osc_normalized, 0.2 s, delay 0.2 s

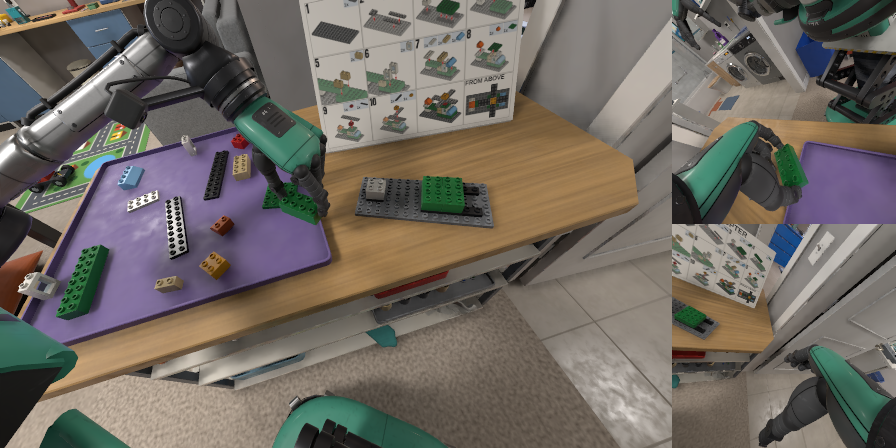R 390 -303 278, 0 0 -100, 100 -1 0, 96, tips 15 -12 123, 21 106 124, 4 106 125, -13 107 122, -28 104 102. L 431 195 88, -1 1 -100, 19 98 1, 38, tips 15 -11 124, 14 -82 125, 6 -45 63, -10 -43 56, -22 -42 51. Base. Camera 233 32 347, 53 30 -79, 34 -93 -13

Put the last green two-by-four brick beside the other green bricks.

[0.000, 0.000, 0.000, 0.000, 0.000, 0.000, -1.00, 0.000, 0.000, 0.000, 0.000, 0.000, 0.000, 0.000, 0.000, 0.000, 0.000, 0.000, 0.000, 0.000, 0.000, 0.000, 0.062, -0.119, 0.005, 0.005, 0.011, 0.227, 0.52, 0.000, 0.000, 0.000, 0.000, 0.000, 0.000, 0.000, 0.000, 0.000, 0.000, 0.000, 0.000, 0.000, 0.000, 0.000, 0.000, 0.000, 0.000]
